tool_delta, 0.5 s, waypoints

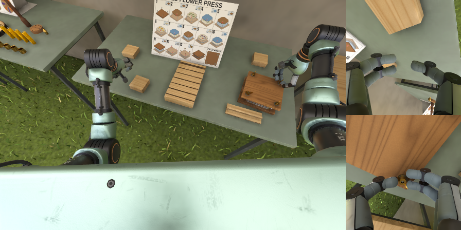R 530 542 458, 1 100 0, -14 0 99, 13, tips 0 -17 126, 12 13 131, -12 13 131. L -250 526 513, -1 82 58, -80 34 -49, 24, tips 0 22 129, 12 -20 131, -12 -20 130. Base. Camera 613, 0 89 45, 100 0 0

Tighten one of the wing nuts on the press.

R500503512500501511494t500499503i500492499m500492499 L500499501500500500501t500500500i500500500m500500500 B500500500
